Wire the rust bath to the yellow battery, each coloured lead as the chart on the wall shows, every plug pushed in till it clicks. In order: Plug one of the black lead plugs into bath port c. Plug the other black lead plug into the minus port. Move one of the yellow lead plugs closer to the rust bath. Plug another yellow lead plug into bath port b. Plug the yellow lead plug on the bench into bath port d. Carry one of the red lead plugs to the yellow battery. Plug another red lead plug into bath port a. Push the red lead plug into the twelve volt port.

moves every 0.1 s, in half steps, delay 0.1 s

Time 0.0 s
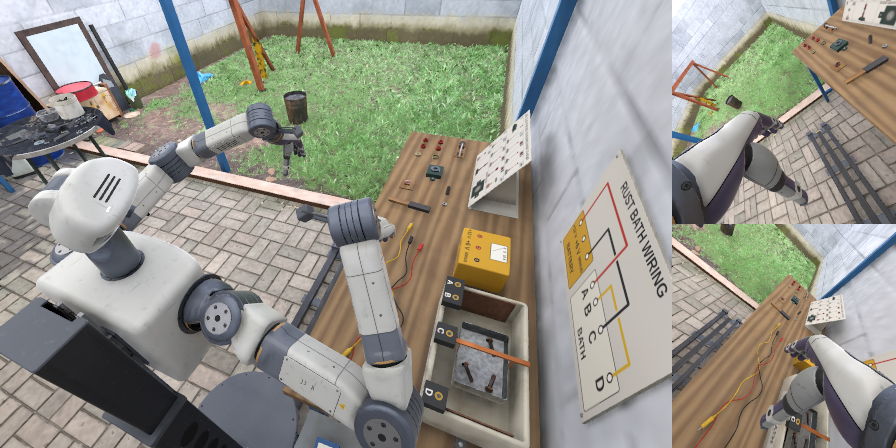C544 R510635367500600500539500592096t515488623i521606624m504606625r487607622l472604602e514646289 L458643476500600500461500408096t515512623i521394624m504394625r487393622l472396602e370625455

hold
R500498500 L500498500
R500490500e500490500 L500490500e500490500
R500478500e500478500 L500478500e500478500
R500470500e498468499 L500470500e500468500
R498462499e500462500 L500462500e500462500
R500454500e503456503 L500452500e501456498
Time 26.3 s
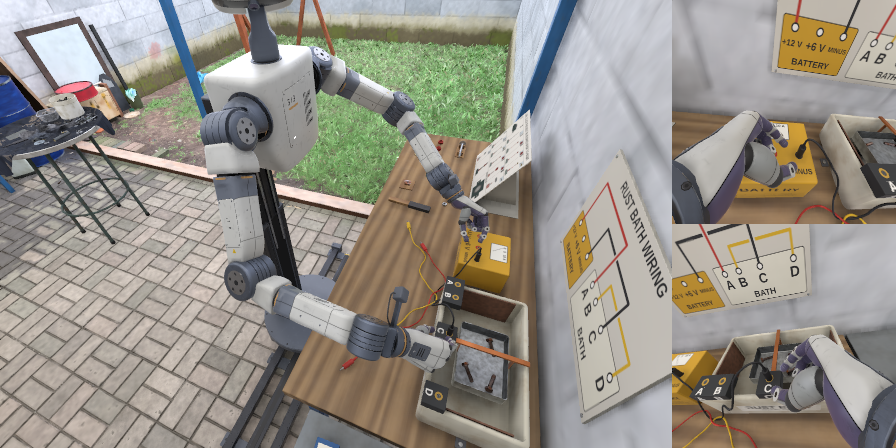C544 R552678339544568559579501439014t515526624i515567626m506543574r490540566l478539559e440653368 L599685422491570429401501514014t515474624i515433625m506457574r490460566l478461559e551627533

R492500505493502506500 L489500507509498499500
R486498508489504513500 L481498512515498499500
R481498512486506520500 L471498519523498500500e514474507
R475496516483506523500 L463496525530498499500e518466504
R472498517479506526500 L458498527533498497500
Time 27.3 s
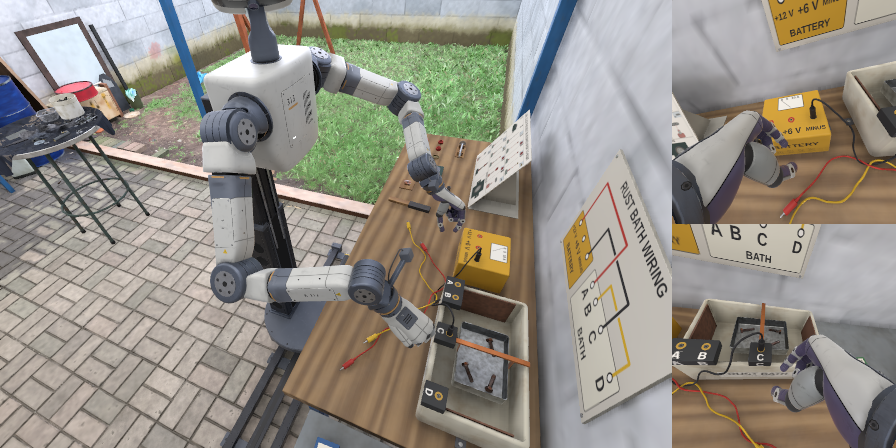C544 R538678346516595528568509427014t515526624i515567626m506543574r490540566l478539559e434651364 L581685435495596472400498508014t515474624i515433625m506457574r490460566l478461559e557617532

R474500518479506528500 L458500527537496499500e509486469
R474504518478508530500 L462504526534496500500
R476512519478508530500 L465508530534498500500
R480520520479506528500 L472514534537498499500
R482528521479506528500 L480520537537496499500
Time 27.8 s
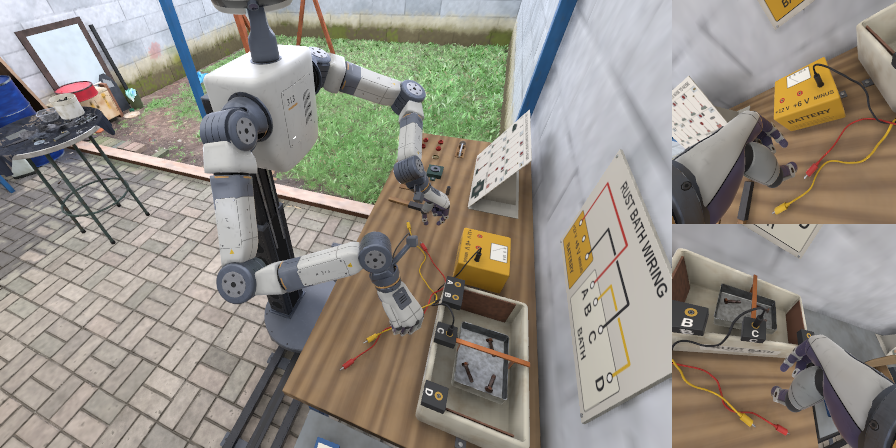C544 R530680350491599507560511421014t515526624i515567626m506543574r490540566l478539559e439650364 L571687445497600504400497504014t515474624i515433625m506457574r490460566l478461559e558616524

R483534517479508528500 L483524539537496499500
R481538516478508530500 L485526539537496499500e499502470
R483538517476508529500 L485528539534496500500
R482538519477508528500 L485528539534496500500
R482538519479508528500 L485528541535498498500
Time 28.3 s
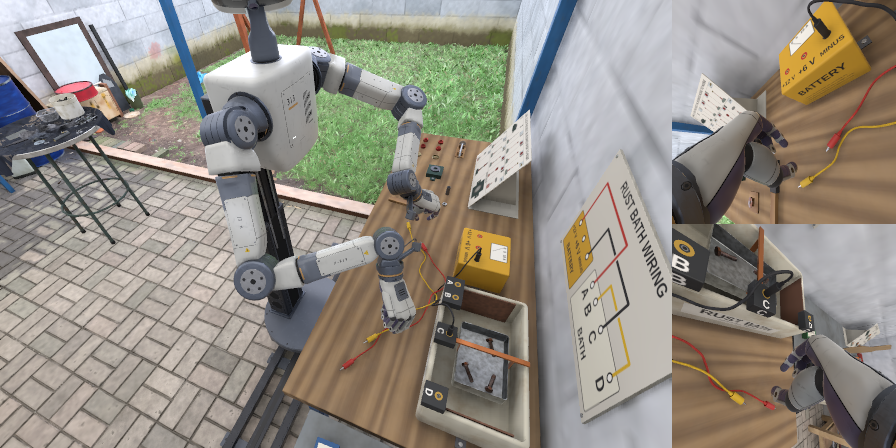C544 R524690354465593488551508414014t515526624i515567626m506543574r490540566l478539559e447653368 L567694457497593537400497500014t515474624i515433625m506457574r490460566l478461559e557618516

R480538518479508528500 L485526539535498498500
R481538516479508528500 L485528539537496499500
R483538517479506528500 L487528540535496498500
R485536516480506525500 L489524536530498499500
R486530514483506522500 L488520532526498499500e489512477
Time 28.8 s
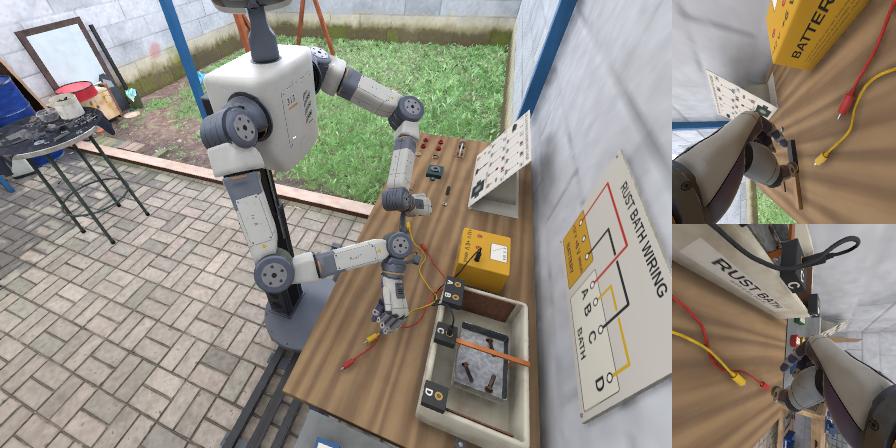C544 R519699358443578475544503410014t515526624i515567626m506543574r490540566l478539559e454655374 L563700469497578562400499497014t515474624i515433625m506457574r490460566l478461559e554622510

R490520509488504515500e515512527 L492514522520498499500
R493514506492502510500e506516530 L495508513513498500500
R495508502e501510520 L498504506
hold
hold
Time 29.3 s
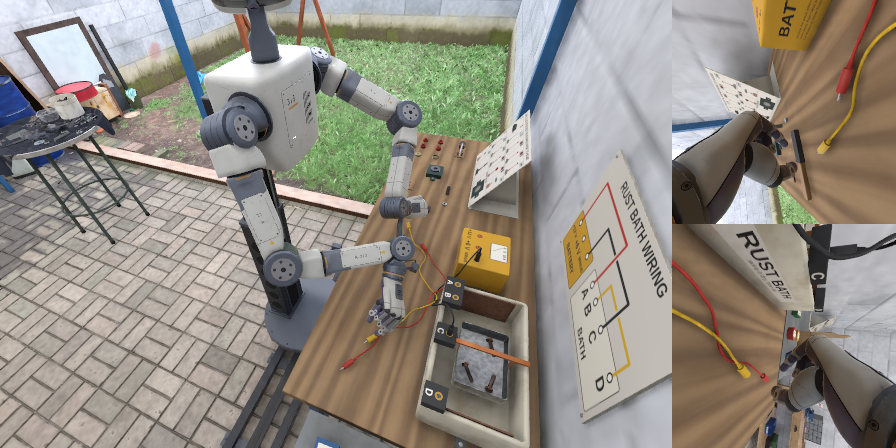C544 R517703359434569471541500409014t515526624i515567626m506543574r490540566l478539559e457657381 L562703473496570572400500495014t515474624i515433625m506457574r490460566l478461559e552625507

hold
R500514500t500502500i500497500 L498516499500502500500
R497532501500496500500t501507499i501492498m500500498r500500498l501500499 L498534499500504500500
R497552503500494500500t500502500i500497499m500501500r500500499l501500500 L498552499500506500500
R495560502500494500500t501507498i501493498m500500499r500500498l500500499 L499560497501508498500
R495552502500494500500t499500500i500500501m500500501r500500501l500500501 L498552499
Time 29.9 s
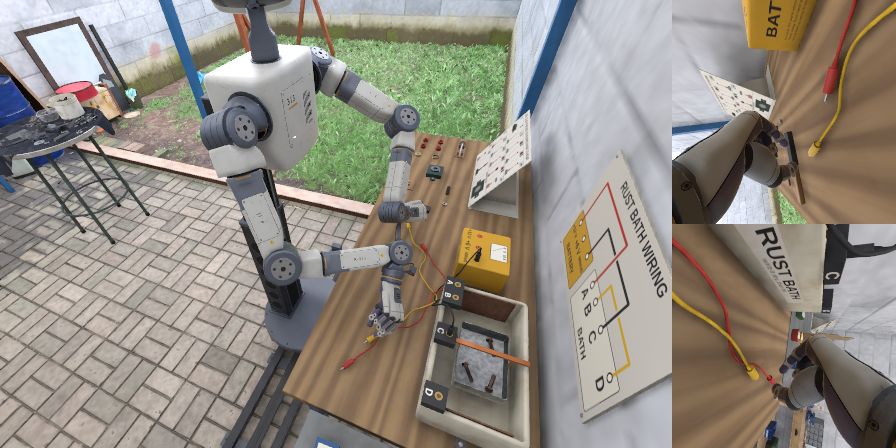C544 R516711360435569469543500410008t515530624i516563624m506544573r490540565l479539559e457659383 L562711473499569572400500498014t515474624i515433625m506457574r490460566l478461559e548630504

R497538501t500505499i500495499m500500499r500500499l500500499 L501538498498502499500
R499526504t500509498i501491498m500500497r500500497l501500497 L500526500
R498516506t500496501i499504501m500500501r500500501l500500501 L500516500
R497508507 L500508500
R495508509t500495501i499504501r500500502 L500506500t500495500i500504500
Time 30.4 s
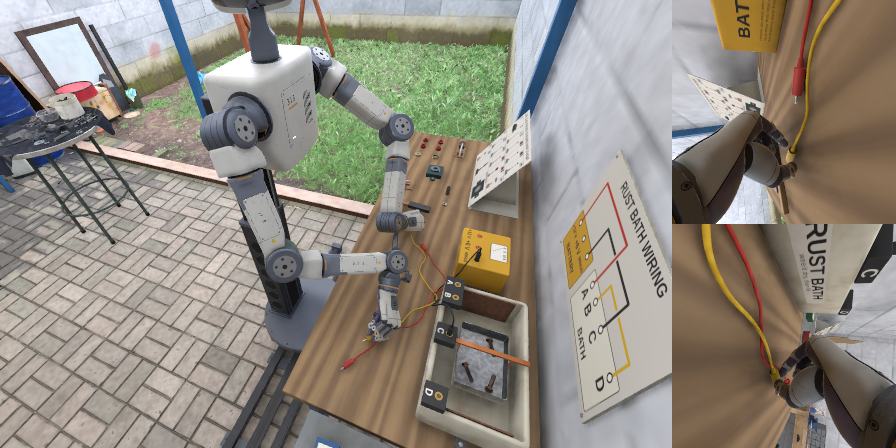C544 R515719360436569467545500411000t515536622i516557624m506544572r490540564l479539557e457660385 L562719473500570572400500500014t515474624i515433625m506457574r490460566l478461559e546634503

R496506505t501506499i501494498m500500499r500500499l500500499 L500506500
R499504502t501510498i502490497m500500497r500500497l501500497 Lt500495500i500505500e500498494
Rt501509498i502491498r500500497 L500502500t500495500i500505500
R500502500i501494498m500500497r500500497l501501497 Lt500495500i500505500
Rt500502499i500497499m500500497r500500497 L500502500t500495500i500506500
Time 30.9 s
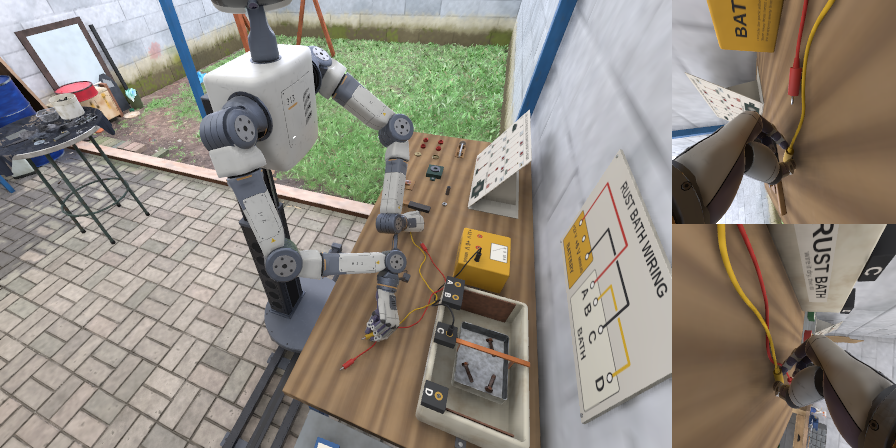C544 R515720362436569467545500411002t515534623i516559624m506544572r490540563l479539557e456660386 L562720473500570572400500500006t515468625i515437626m506457574r490460566l478461559e545633502

Rt501503499m500500497r500500497l501501498 Lt501495500i501506500
Rt501505499i501495499m500500497r500500497l500500498 Lt500499500i501507500
Rt501503500i500497500m500500497l500500498 Lt501496499i501506498
Rt501504499i501496499m500500497r500501498l500501498 Lt501491497i502511496m500500497r500500498l501500498
Rt501506498i501494498m500500497r500501498 Lt502485494i503516493r500500497
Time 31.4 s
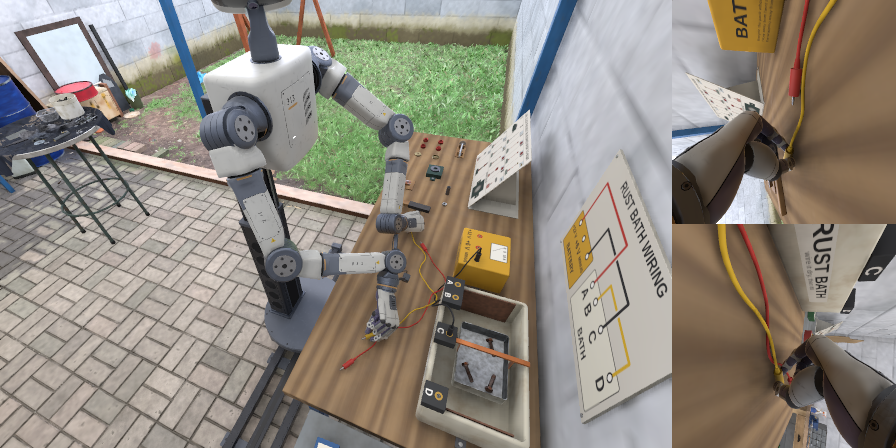C544 R515720362436569467545500411002t515534624i516559625m507544567r490540559l479540553e456660386 L562720473500570572400501500002t515466625i515440627m506457574r490460566l478461559e545633502

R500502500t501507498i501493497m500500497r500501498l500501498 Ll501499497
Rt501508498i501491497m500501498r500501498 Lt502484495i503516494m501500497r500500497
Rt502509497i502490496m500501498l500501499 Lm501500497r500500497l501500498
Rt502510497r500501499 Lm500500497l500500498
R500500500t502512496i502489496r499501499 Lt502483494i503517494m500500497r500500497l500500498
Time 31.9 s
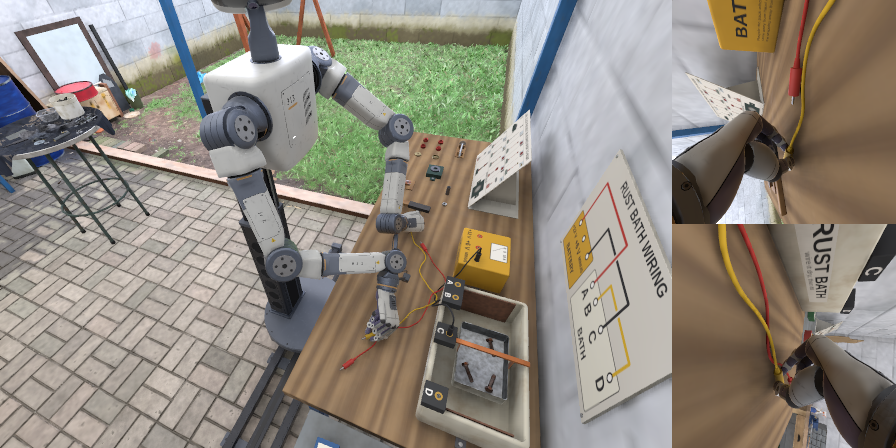C544 R515720362436569467545500411002t515535623i516558624m507545563r490542557l478542551e456660386 L562720473500570572400501500000t515464624i516441626m507456570r490460561l479460556e545633502

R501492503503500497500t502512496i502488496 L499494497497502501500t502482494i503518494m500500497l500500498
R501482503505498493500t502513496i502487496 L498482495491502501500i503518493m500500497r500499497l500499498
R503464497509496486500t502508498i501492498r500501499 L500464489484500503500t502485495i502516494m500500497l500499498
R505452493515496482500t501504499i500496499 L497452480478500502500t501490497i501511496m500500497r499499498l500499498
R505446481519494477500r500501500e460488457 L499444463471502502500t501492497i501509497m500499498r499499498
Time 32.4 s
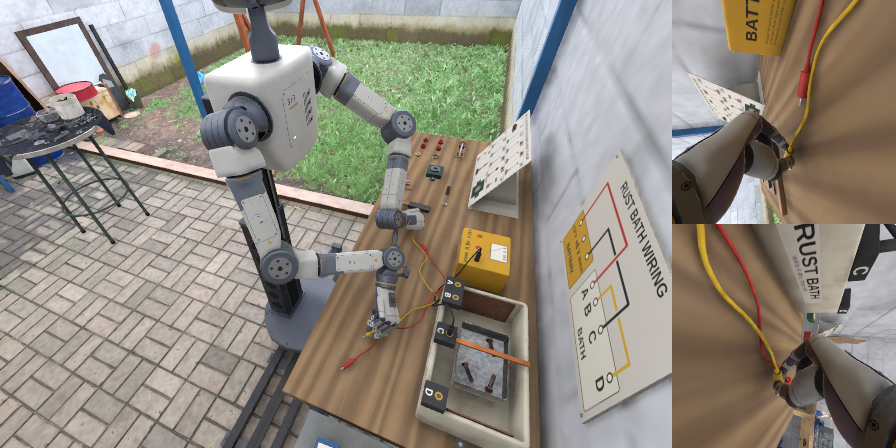C544 R516715362442576470547502412002t516535623i517558625m507545563r490543556l478542551e451660382 L561715471500576565400499501000t515460623i517446624m507456565r490459558l479459552e550629507

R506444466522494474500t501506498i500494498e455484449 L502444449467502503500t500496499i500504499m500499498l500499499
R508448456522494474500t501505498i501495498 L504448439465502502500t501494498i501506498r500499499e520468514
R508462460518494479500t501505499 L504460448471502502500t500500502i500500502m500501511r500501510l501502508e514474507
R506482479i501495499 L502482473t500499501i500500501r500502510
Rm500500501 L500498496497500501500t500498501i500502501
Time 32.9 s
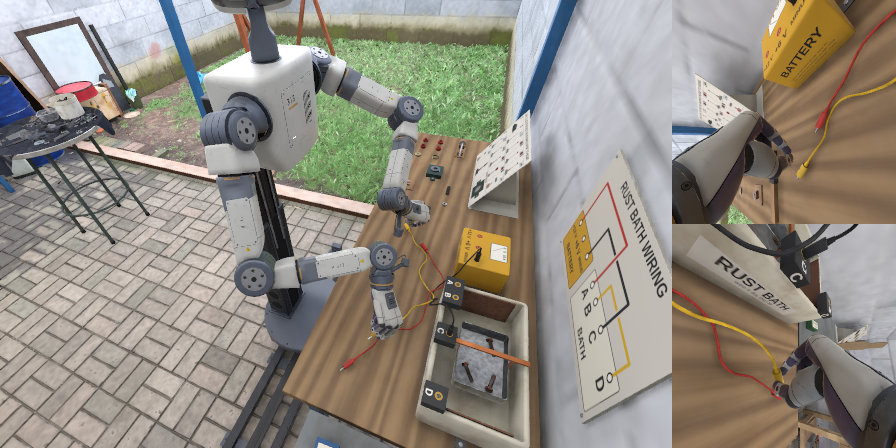C544 R518703353461590483553507416003t516534624i517558624m507545563r490543556l478542551e441656372 L562703457500591542400498503000t515460624i516447626m507457568r490459561l479460555e554622511

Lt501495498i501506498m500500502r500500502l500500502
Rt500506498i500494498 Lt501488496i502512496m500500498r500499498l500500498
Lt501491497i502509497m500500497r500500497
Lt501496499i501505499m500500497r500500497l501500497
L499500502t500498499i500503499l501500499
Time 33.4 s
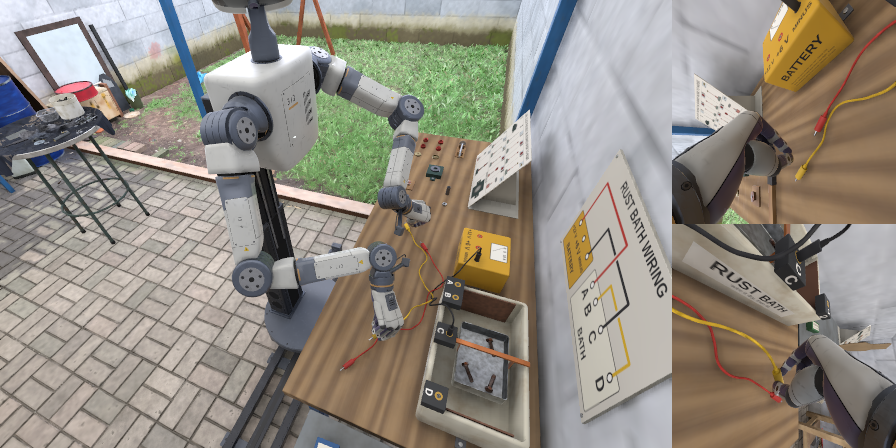C544 R518703353460590483553507415002t516534624i516558625m507545564r490543556l478542551e441656372 L562703457500591542400498503000t515459624i517448626m507456572r490460564l479461557e554622511

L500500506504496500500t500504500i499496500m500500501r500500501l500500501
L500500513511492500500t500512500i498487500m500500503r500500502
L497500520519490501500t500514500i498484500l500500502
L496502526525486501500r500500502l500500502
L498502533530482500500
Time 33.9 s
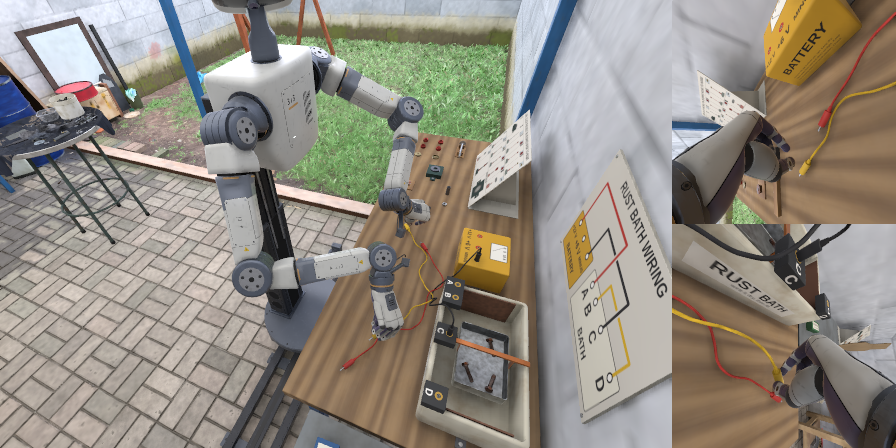C544 R518703353460590483553507415002t516534624i516558625m507545564r490543556l478542551e441656372 L561702460497587549400498498006t515468624i516438626m507457573r490460564l479461558e553623509

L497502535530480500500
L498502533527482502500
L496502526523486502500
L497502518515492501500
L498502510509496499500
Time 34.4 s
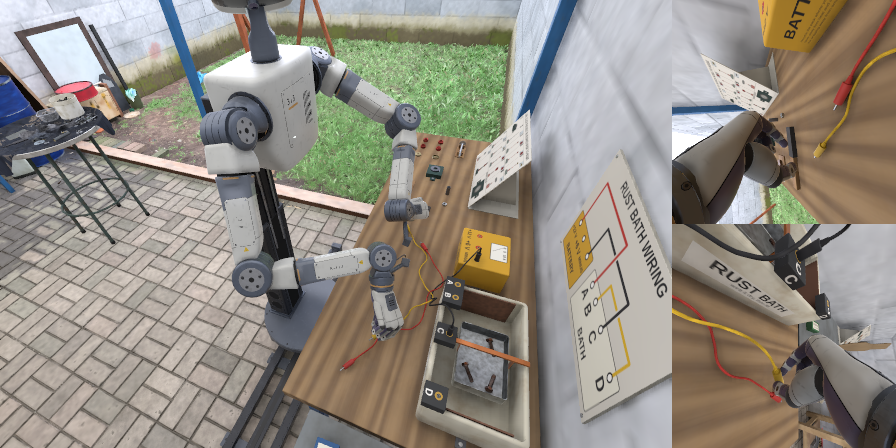C544 R518703353460590483553507415002t516534624i516558625m507545564r490543556l478542551e441656372 L560703470486571569402499481015t515474624i515432626m507456574r490460566l479461560e550627504

L500500504504498500500
hold
hold
hold
L500512500
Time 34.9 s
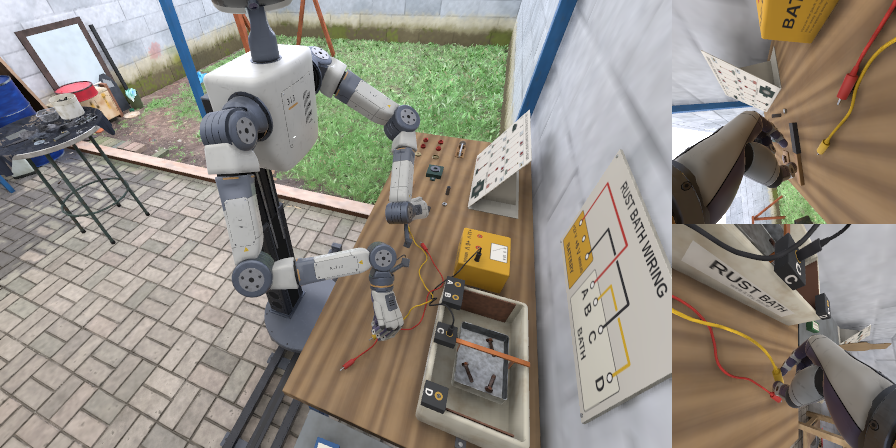C544 R518703353460590483553507415002t516534624i516558625m507545564r490543556l478542551e441656372 L560703471485569571402500479015t515474624i515432626m507456574r490460566l479461560e550627503

L500526500
L499542502e488514487
L501552503
L501552503
L499544502500502500500
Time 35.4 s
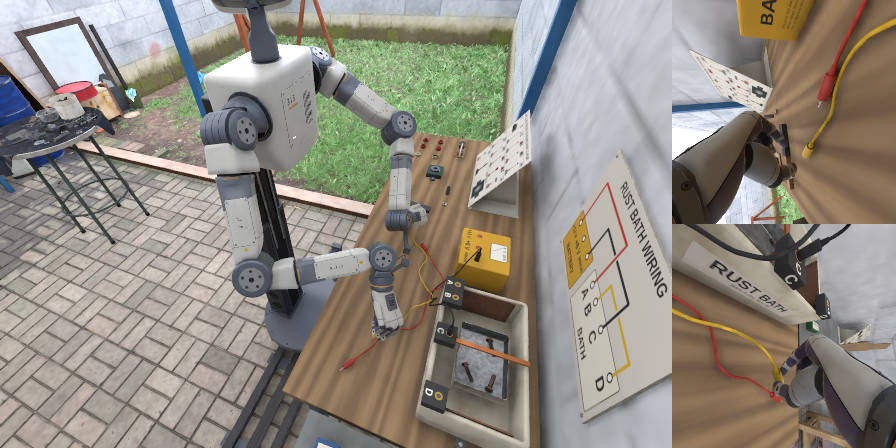C544 R518703353460590483553507415002t516534624i516558625m507545564r490543556l478542551e441656372 L560714471485569571402500479015t515474624i515432626m507456574r490460566l479461560e546632500

L500532500
L500526500t500494500i500506500
L500516500
L500512500i500506500
Lt500495500i501506500
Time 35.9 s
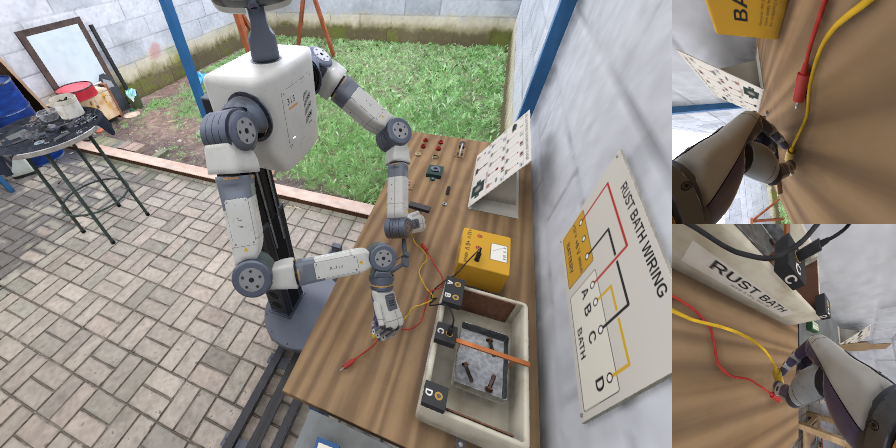C544 R518703353460590483553507415002t516534624i516558625m507545564r490543556l478542551e441656372 L560720471486569571402500480007t515469624i515438626m507457574r490460566l479461560e543635498

L500502500t500496500i501506500
Lt500496500i501507500
Li501508499
Lt501496499i501507498
Lt501490497i502512496m500500498r500500498l500500498
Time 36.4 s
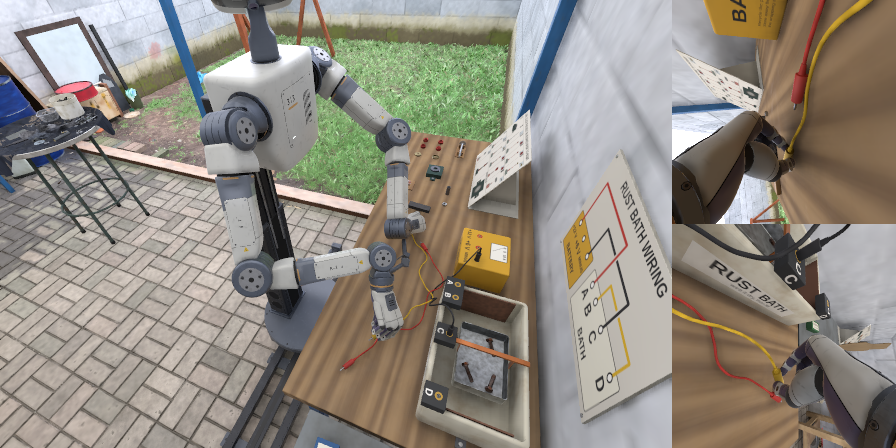C544 R518703353460590483553507415002t516534624i516558625m507545564r490543556l478542551e441656372 L560720471486569571402500480002t514466625i515441627m507457574r490460566l479461560e543635498

Lt502485495i503516494m500500497r500500497l501500497
Lt502485495i503516494m500500497
Lt502485495i503518494m500500497r500500497l501499497
Lt502485495m500500497r500500497
Lm500500497l500500498
